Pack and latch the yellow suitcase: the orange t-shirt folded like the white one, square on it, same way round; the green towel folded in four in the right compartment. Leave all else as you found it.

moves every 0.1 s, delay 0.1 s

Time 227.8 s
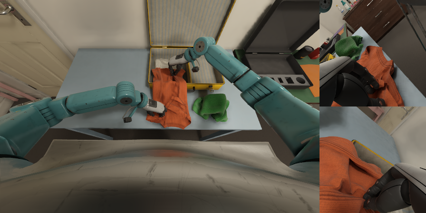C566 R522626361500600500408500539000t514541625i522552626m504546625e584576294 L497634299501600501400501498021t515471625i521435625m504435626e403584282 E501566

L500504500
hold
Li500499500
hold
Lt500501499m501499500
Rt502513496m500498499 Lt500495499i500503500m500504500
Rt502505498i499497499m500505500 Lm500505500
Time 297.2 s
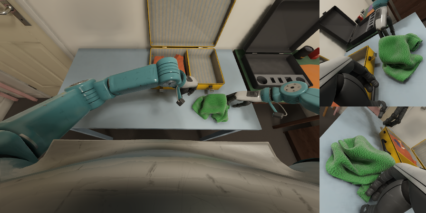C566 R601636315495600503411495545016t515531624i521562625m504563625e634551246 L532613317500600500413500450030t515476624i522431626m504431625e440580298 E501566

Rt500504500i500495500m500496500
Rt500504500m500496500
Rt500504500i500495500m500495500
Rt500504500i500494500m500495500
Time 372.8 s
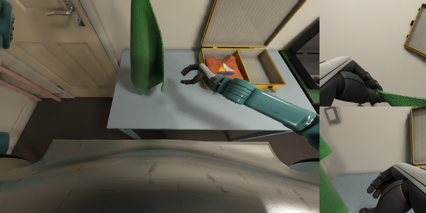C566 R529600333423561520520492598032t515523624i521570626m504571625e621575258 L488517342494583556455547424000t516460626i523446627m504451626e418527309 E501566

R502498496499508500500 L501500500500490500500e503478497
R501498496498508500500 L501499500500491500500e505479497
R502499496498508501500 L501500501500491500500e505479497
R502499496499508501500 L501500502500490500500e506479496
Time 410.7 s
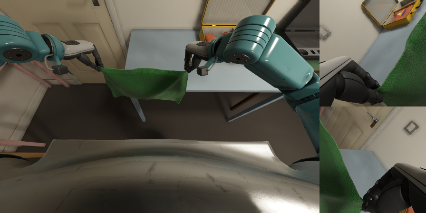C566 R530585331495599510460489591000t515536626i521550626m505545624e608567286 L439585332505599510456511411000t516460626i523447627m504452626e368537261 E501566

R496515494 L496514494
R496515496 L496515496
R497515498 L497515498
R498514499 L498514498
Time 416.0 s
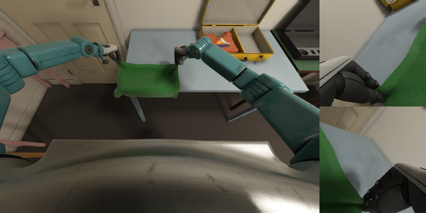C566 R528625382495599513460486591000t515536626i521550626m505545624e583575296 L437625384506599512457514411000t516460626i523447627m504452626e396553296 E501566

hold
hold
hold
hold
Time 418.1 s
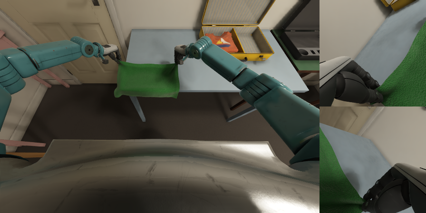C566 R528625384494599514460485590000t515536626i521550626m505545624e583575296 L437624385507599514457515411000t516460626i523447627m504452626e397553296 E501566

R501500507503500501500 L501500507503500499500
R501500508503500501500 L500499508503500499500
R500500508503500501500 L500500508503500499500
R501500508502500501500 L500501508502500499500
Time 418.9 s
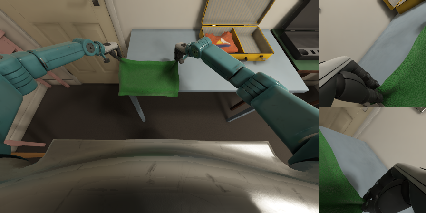C566 R529625390491598520460478589000t515536626i521550626m505545624e580574297 L438625391510598520457522412000t516460626i523447627m504452626e401557298 E501566

R500500501501500500500 L500500501501500500500
hold
L500500500
hold
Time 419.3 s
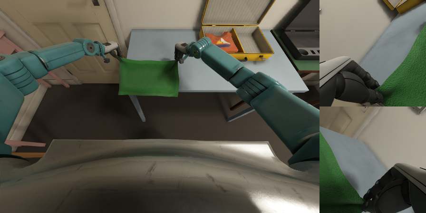C566 R529625390491597521461477589000t515536626i521550626m505545624e580574297 L438625392510597520457523412000t516460626i523447627m504452626e401557298 E501566

hold
hold
hold
hold
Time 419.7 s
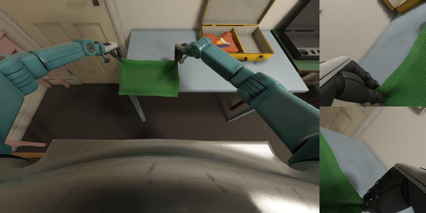C566 R529625390491597521461477589000t515536626i521550626m505545624e580574297 L438625391510597520457523412000t516460626i523447627m504452626e401557298 E501566

hold
hold
hold
R500500503 L500500502
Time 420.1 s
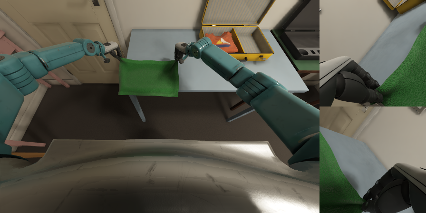C566 R529625390491597521461477589000t515536626i521550626m505545624e580574297 L438625392510597520457523412000t516460626i523447627m504452626e401557298 E501566

R501499507 L500500504501500499500
R500499509501500501500 L500500506
R500499508 L500499505
R500498503501500500500 L500497502
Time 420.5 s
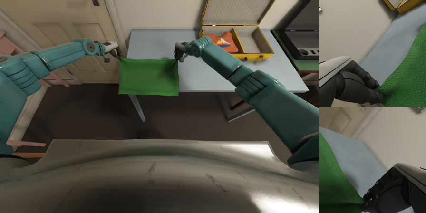C566 R529624392490597521461477589000t515536626i521550626m505545624e578573298 L438625393510597521457524413000t516460626i523447627m504452626e402558298 E501566

R500495497e507498499 L500495497
R500493491e513500496 L500493492
R500491487e515501494 L500491489e485485495
R500490484 L500489485e483483494
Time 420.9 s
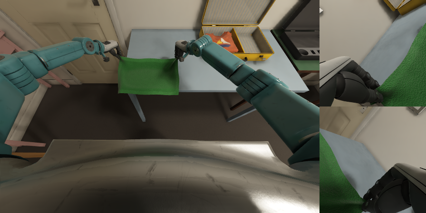C566 R529623392490597522461476589000t515536626i521550626m505545624e580573298 L438623392510597521457524413000t516460626i523447627m504452626e400556298 E501566

R500489482 L500488483e482484491
R500490481 L500489481e482487489
R500490480 L500490481e483491488
R500492479500500501500 L500492480501500499500e483495486
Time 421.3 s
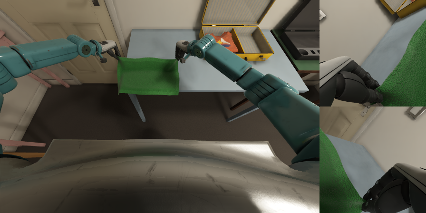C566 R529618385490597522461476589000t515536626i521550626m505545624e587574295 L438618386510597522457524413000t516460626i523447627m504452626e393550294 E501566

R500492480501500501500 L500492480e483498484
R500492480502500501500 L500492479502501499500
R500493479502500501500 L500493479
R499494478502500501500 L500495479502500499500
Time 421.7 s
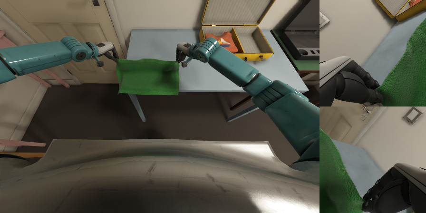C566 R529615376489596524461474588000t515536626i521550626m505545624e593576290 L438615377511597524457526413000t516460626i523447627m504452626e386549288 E501566

R500495478 L500496479502500498500
R500498478502500501500 L499499478502500498500
R500502478503500501500 L499501478502500499500
R500506478503499501500 L500505479503500499500
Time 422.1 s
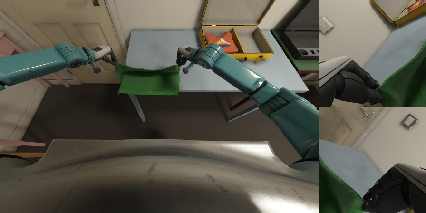C566 R529613367488596527462471588000t515536626i521550626m505545624e598579284 L438613368513596526458530414000t516460626i523447627m504452626e380551280 E501566

R500508479503499502500 L500507479503500498500
R500509480503500502500 L500510480503500498500
R500510480503500501500 L499511481503500499500
R500512481503500501500 L500512481503500499500
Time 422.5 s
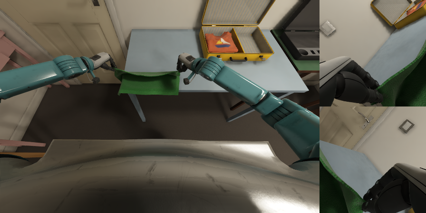C566 R528616358486594531462466586000t515536625i521550626m505545624e602583277 L437616360515594531459534416000t516460626i523447627m504452626e376555272 E501566

R500513481503500501500 L500512481503500498500
R500513481503500502500 L500513481503500498500
R500513482503500502500e505508482 L499513481503500498500
R500514483503500501500 L499514482503501498500
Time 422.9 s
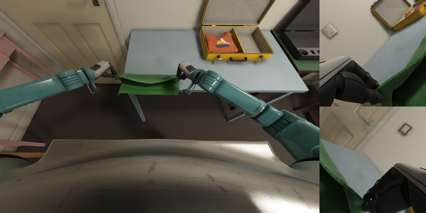C566 R528621351484592535463461584000t515536625i521550626m505545624e604588269 L437621352517592535460539417000t516460626i523447627m504452626e374560264 E501566

R500515483503500501500 L499515483503500499500
R500514485503500501500 L500515485503500499500
R500512487503500501500 L501513487503500499500
R499509491502500501500 L500510491502500499500
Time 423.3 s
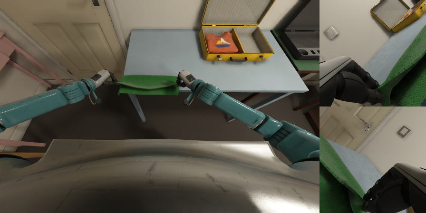C566 R528626344483590539464457583000t515536625i521550626m505545624e605591261 L437626345519590539460543419000t516460626i523447627m504452626e374566257 E501566

R499507494501500501500 L499507494
R500504497
hold
L501500500
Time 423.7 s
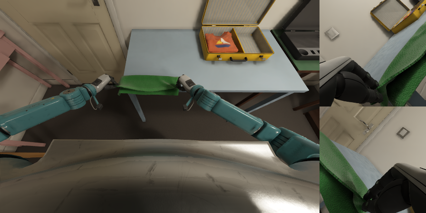C566 R528629341482589541464455582000t515536625i521550626m505545624e604593257 L437629342520589540461545420000t516460626i523447627m504452626e374569253 E501566

hold
hold
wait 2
R501500501
hold
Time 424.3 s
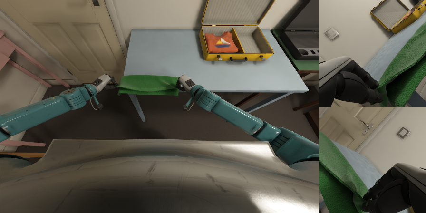C566 R528629341482589541464455582000t515536625i521550626m505545624e604593257 L437629342520589540461545420000t516460626i523447627m504452626e374569253 E501566

hold
hold
R500501499 L499500499501500500500
R499501497501500500500 L499501497
R499502495 L499503495501500499500
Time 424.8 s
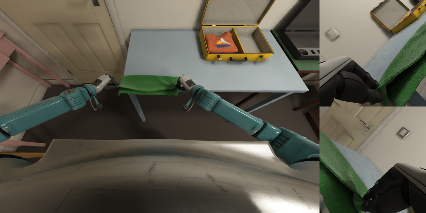C566 R528630341482589541464455582000t515536625i521550626m505545624e604593257 L437629342520589541461546420000t516460626i523446627m504452626e374569253 E501566

R498503494501500501500 L499504495
R498505493502500501500 L499505494501500499500
R499506492502500501500 L499505493502500499500
R499507491502500501500 L499506493503500499500
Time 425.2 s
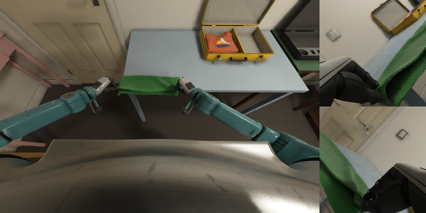C566 R528631338481588543465453581000t515536625i521550626m505545624e604595254 L437631340521588542461547421000t516460626i523446627m504452626e375571250 E501566

R499507492502500501500 L499507494503500499500
R500507494502500501500 L499508495502500499500
R500507496502500501500 L499507496501500499500
R500506497 L499505498501500499500
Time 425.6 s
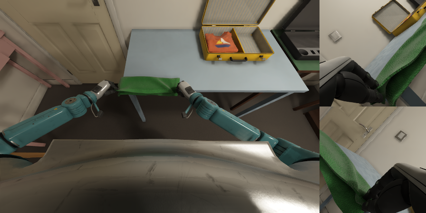C566 R527634336480586546465450579000t515536625i521550626m505545624e603597249 L436634338522586545462550422000t516460626i523446627m504452626e377576244 E501566

R499504498501500500500 L499504499
hold
hold
hold
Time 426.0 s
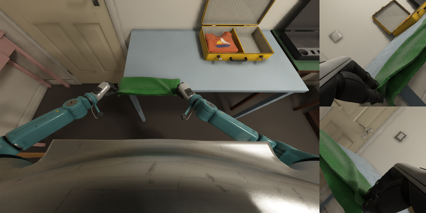C566 R527635335479586547465449579000t515536625i521550626m505545624e601598247 L436635337523586546462551423000t516460626i523446627m504452626e378578242 E501566

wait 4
Rt502517494i499489496
Rt501510496i500498499m499507501
Rt501498499i500509500m499514502
Rt500492499i499511500m500517502
Rt501490499i499516499m500513500
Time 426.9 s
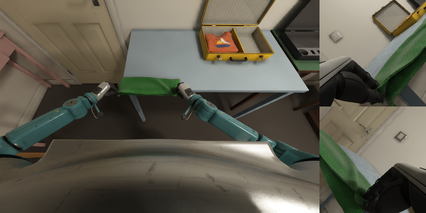C566 R527635335479586547465449579003t515536624i522554626m504554625e601598247 L436635337523586546462551423000t516460626i523446627m504452626e378578242 E501566

Rt500492500i500511499m500509500
Rt500497500i500506500
Ri500501500
hold
hold
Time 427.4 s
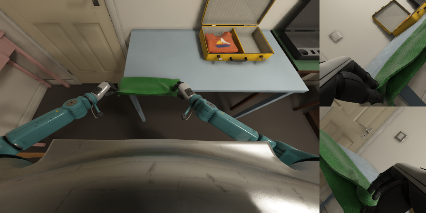C566 R527635335479586547465449579024t515527624i521567625m504566625e601598247 L436635337523586546462551423000t516460626i523446627m504452626e378578242 E501566

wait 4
R501500499
R502500497
R504499495
R507498492
R509496490
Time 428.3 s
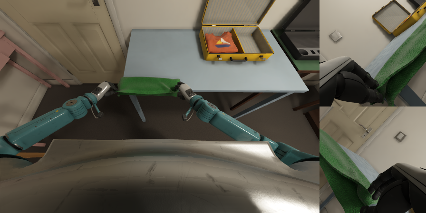C566 R528635333480586547465449579024t515527624i521567625m504566625e602598246 L436635337523586546462551423000t516460626i523446627m504452626e378578242 E501566

R510492490497500499500
R510488493494500498500
R508484495491500496500
R505483499489500495500e514481526
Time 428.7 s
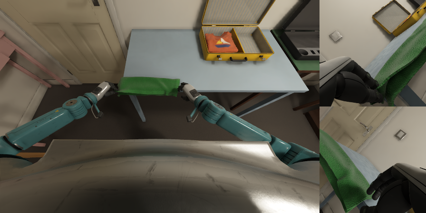C566 R532631330481589542465454581024t515527624i521567625m504566625e608594245 L436635337523586546462551423000t516460626i523446627m504452626e378578242 E501566

R501483504488501495500e506485533
R497486510488501495500
R493489514489501495500
R492491516491501496500
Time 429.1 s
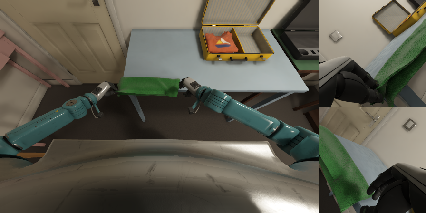C566 R533625331488596527463471588024t515527624i521567625m504566625e611588257 L436635337523586546462551423000t516460626i523446627m504452626e378578242 E501566

R492493516493501497500
R493495514494501498500
R495497510496501498500
R497498507498501499500
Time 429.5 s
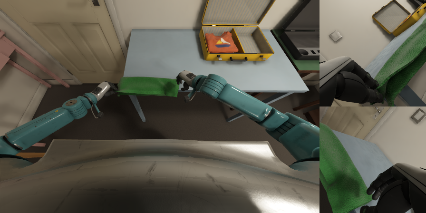C566 R530622337493598517463481591024t515527624i521567625m504566625e605587268 L436635337523586546462551423000t516460626i523446627m504452626e378578242 E501566

hold
hold
hold
R498501502499500500500
R497502505498500499500
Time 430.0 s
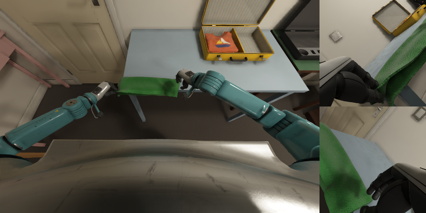C566 R529622338493598516464482591024t515527624i521567625m504566625e604587270 L436635337523586546462551423000t516460626i523446627m504452626e378578242 E501566

R495503508497500498500
R494504510496500498500
R492506512495500498500
R491507514494500498500
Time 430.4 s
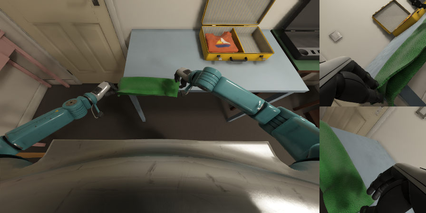C566 R527624342496599511463488592024t515527624i521567625m504566625e599587275 L436635337523586546462551423000t516460626i523446627m504452626e378578242 E501566

R491508514493500497500
R492510513492500497500
R493512510494500498500
R495514508496500498500
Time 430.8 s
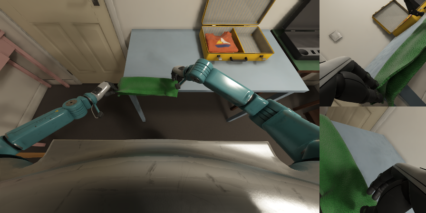C566 R524627346499600502463498593024t515527624i521567625m504566625e593586280 L436635337523586546462551423000t516460626i523446627m504452626e378578242 E501566

R496514506498500499500
R497513504
R498510502499500500500
R500507501
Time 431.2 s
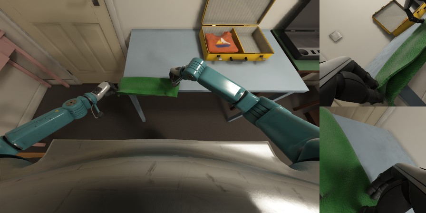C566 R522633349501600498463502593024t515527624i521567625m504566625e589587282 L436635337523586546462551423000t516460626i523446627m504452626e378578242 E501566

R500504500
hold
hold
hold
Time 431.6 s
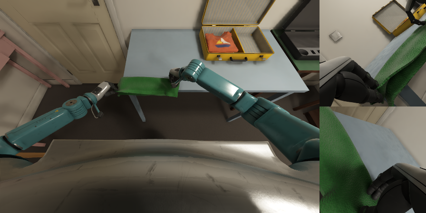C566 R522635349501600497463503593024t515527624i521567625m504566625e588588282 L436635337523586546462551423000t516460626i523446627m504452626e378578242 E501566

R500501500
R500502500
hold
R500501500
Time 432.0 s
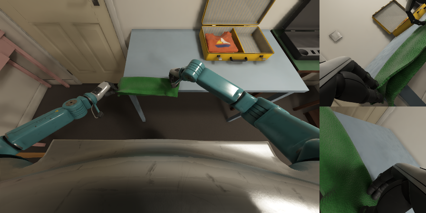C566 R522635349501600497463503593024t515527624i521566625m504566625e588588282 L436635337523586546462551423000t516460626i523446627m504452626e378578242 E501566

hold
hold
R500501500i500499501
R500502500
Rm500501501
hold
hold
R500503500
Ri500501499
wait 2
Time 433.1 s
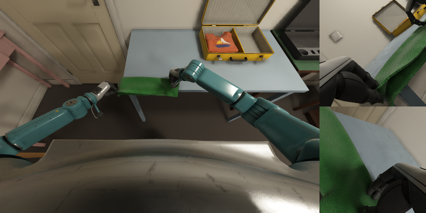C566 R522635349501600497463503593023t515527624i521565626m504566625e588588282 L436635337523586546462551423000t516460626i523446627m504452626e378578242 E501566

Rt501500501
Rm501502500
hold
R501503500
Rm500502501 L501500501
R502503501 L502500501
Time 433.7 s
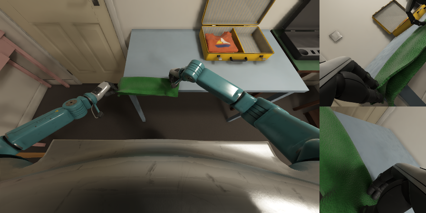C566 R522635349501600497463503593024t515527625i521566625m505566625e588588282 L436635337523586546462551423000t516460626i523446627m504452626e378578242 E501566

R504503503i500501501 L503500501
R506502504t500500499m499502501 L504499501
R507503505 L506499502
R508503506 L506500502
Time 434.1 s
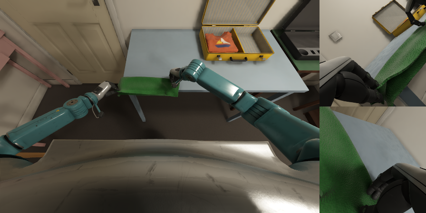C566 R523635350501600497463503593024t516527625i521566626m505566625e589588282 L437635338523586546462551423000t516460626i523446627m504452626e378578243 E501566

R508503506 L506500502
R508503506t499500500 L506500501e500499505
R507503505 L506499501
R507503504499500499500t499500500 L504499502
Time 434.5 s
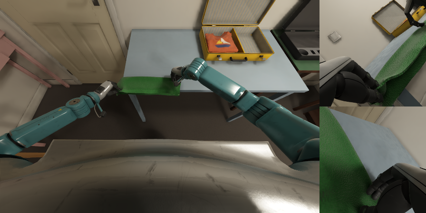C566 R525635352500600497463503593024t516527624i521566626m504566625e589587283 L440635338523586546462551423000t516460626i523446627m504452626e379578245 E501566

R505503503t499500500 L503500501
R504503503 L502500501
hold
Ri500502500
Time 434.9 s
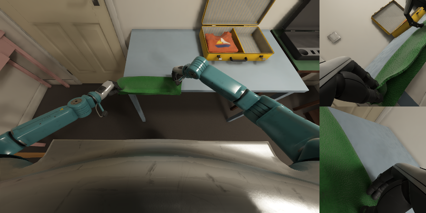C566 R527635353501600497463503593024t515528624i521566626m504566625e590586283 L441634338523586546462551423000t516460626i523446627m504452626e379578246 E501566

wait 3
Rm500502501 Lt500489497i498506498m500498499
Rt499499501 Lt500507499i499491500m500490498
Lt500517499i499481499m500479501
Lt501518498i499480498m500477500
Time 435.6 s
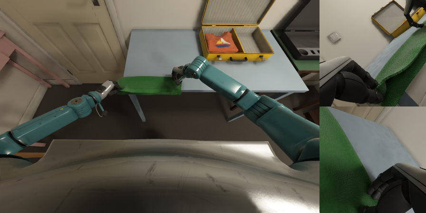C566 R527635354501600497463503593024t515527624i521566625m504567625e590586283 L441634338523586546462551423000t515460626i522444627m504448625e379578246 E501566

Lt500517499
Rt500499500 Lt500509499i499495499m500493499
Li500499500
R502503500
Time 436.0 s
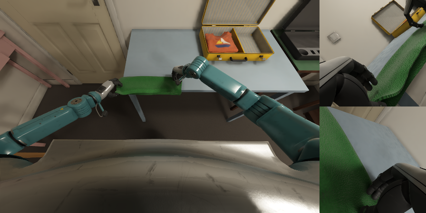C566 R527635354501600497463503593024t515527625i521566625m504567625e590586283 L441634338523586546462551423039t515480624i521425625m504426625e379578246 E501566

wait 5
Rt500499499
Ri500501500
hold
Rt501499500m500501500 L500499498
Rt501501500i500499500m500499500 L499498494
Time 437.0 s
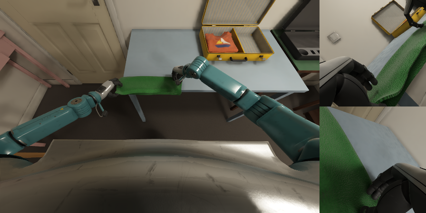C566 R527635353501600497463503593025t515527624i521567625m504567625e590586283 L441634338523586546462551423040t515481624i521425625m504425625e379578246 E501566

Rt501506499i500496499m500498499 L497497491
Rt501510498i500493498m500496499 L494497488
Rt501510498 L491496488501502500500
Rt500506499 L487495490502504499500
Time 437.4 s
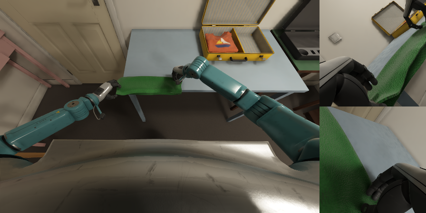C566 R527635354501600497463503593014t516533623i521562624m504564624e590586283 L439633334523586546462551423040t515481624i521425625m504425625e377577243 E501566

Rt500501500i500499500 L483496494503507498500
Rt499498501i500501501 L480497497504510497500
Rt499497501m500500501 L479499498505511497500
Rt499496501i500502501 L479500499505511497500
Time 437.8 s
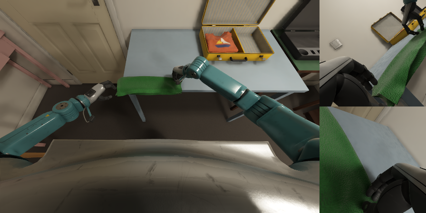C566 R527635354501600497463503593011t516535623i521561624m504563624e590586283 L432631332531583547455556430040t515481624i521425625m504425625e377577235 E501566

L482501501505512496500e513516496
Rt500497501 L486501504505513495500e512515506
Rt500497501 L489502506504513495500e510513515
Ri500502501 L490503509504513495500
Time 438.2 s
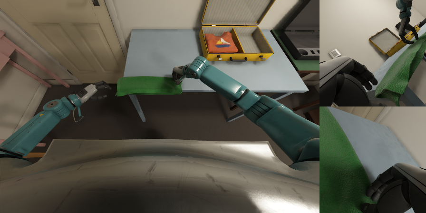C566 R527635354501600497463503593015t515532623i521561624m504563625e590586283 L426631333544577546448564443040t515481624i521425625m504425625e382584233 E501566

L491504512504513495500
L492504513504512495500
L492504513504511496500
L494504512503510497500
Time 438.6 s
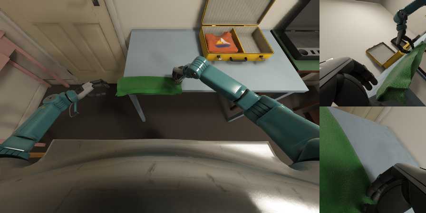C566 R527635354501600497463503593015t515532624i521561625m504563625e590586283 L422633337557571542444571457040t515481624i521425625m504425625e387588244 E501566

L495503511502508497500
L497502508502505498500
hold
L500501501500501500500
